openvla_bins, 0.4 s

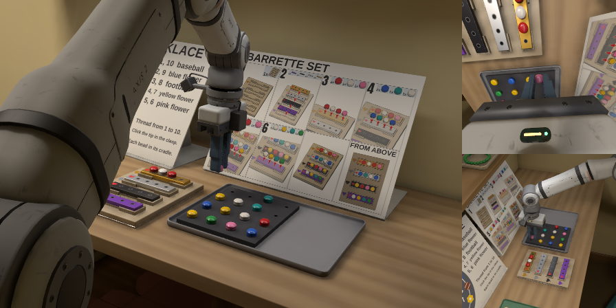R -24 19 1051, -8 95 31, 48 -23 84, 16. Camera 419, 8 -95 -31

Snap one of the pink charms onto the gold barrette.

83 122 137 128 128 128 0
